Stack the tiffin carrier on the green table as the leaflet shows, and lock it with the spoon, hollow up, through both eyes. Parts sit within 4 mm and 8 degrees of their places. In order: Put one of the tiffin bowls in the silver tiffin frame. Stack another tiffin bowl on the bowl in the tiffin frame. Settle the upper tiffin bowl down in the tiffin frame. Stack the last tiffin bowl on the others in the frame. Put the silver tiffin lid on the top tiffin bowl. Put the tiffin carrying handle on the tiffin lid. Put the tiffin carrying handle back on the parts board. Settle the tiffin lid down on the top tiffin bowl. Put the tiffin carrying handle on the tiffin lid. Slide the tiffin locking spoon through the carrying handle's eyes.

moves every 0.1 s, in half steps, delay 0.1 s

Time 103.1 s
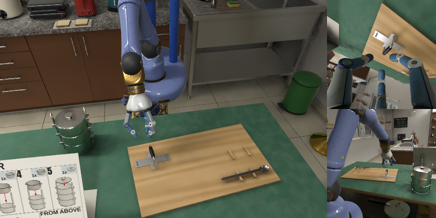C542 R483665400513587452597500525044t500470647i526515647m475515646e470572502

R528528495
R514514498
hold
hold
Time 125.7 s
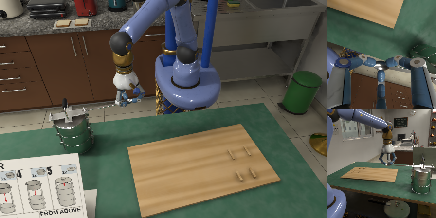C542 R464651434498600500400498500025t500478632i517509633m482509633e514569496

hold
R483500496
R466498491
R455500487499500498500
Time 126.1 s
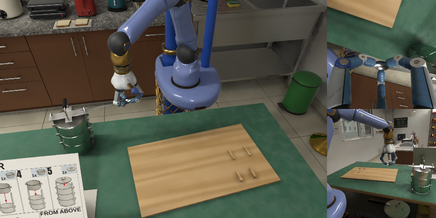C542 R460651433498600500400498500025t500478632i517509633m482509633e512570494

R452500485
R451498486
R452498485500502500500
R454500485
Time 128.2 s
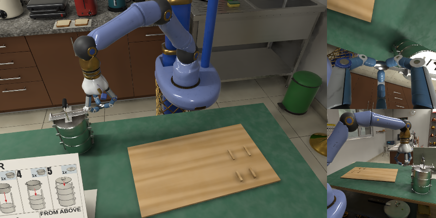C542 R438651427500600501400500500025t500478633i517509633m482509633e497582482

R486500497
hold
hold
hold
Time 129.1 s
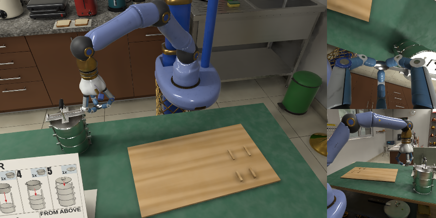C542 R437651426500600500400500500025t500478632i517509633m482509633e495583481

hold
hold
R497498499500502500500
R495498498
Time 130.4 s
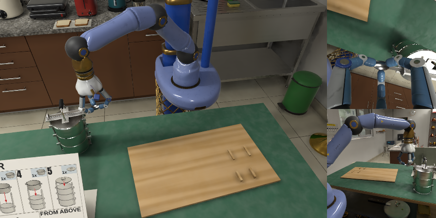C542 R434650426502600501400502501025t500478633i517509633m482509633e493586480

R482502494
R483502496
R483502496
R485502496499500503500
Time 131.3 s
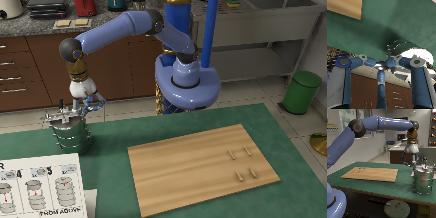C542 R428651424499600500400499501025t500478633i517509633m482509633e490590478

Rt500501499i497499498m503499498
Rt500499500i501500500m499500500
Rt500498500i501501500m499501500
Rt500497500i502501500m498501500
Rt500496500i504503500m496502500
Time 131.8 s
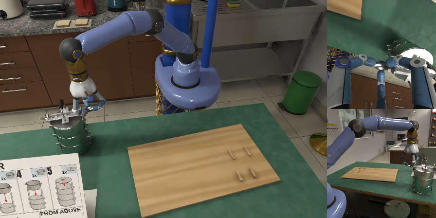C542 R428651424499600500400499501027t500477633i518509633m482510633e490590478

Rt500493500i508505500m492505500
Rt500495500i507505500
hold
Rm498502500
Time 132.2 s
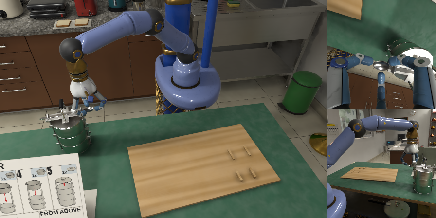C542 R428651424499600500400499501042t500470633i525514633m475514633e490590478

Rm500501500
hold
hold
R500484500t500498500i502501500m498501500
R501464502
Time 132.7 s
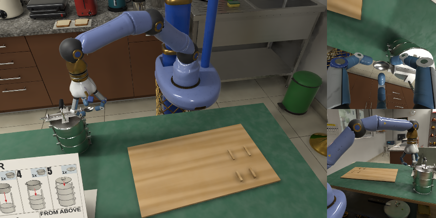C542 R428650424499600500400499501045t500470633i526515633m474515633e490590478

R501452502499500498500
R502446504497500497500
R507440510487500495500
R514434518477500492500
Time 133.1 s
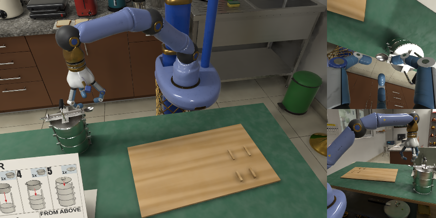C542 R429638425501600496400501501048t500468633i528516633m472516633e489588480

R518440523471500493500
R518454521471500493500
R513468516477500492500
R509478511484500494500
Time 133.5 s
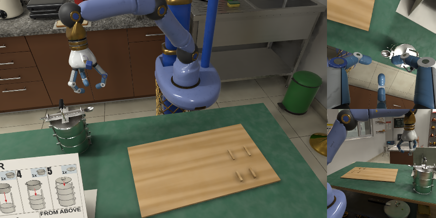C542 R433628429506597476400506500049t500468633i528516633m472516633e494579492

R504488505492500497500
hold
R500500500
hold
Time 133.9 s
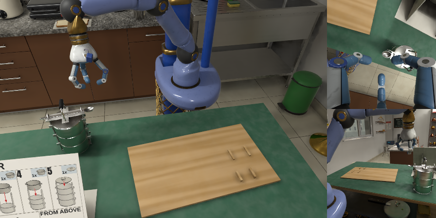C542 R434626429507596472400508500049t500468633i528516633m472516633e495578493

hold
hold
hold
hold
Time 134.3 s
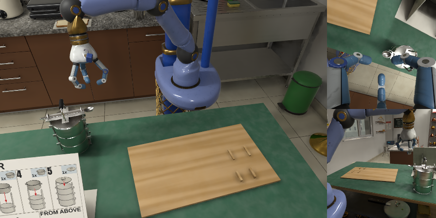C542 R434626429508596472400508500049t500468633i528516633m472516633e494578493

hold
hold
hold
hold
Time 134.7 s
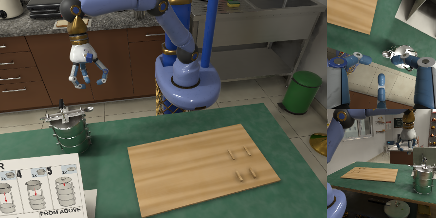C542 R434626429508596472400508500049t500468633i528516633m472516633e494578493

done
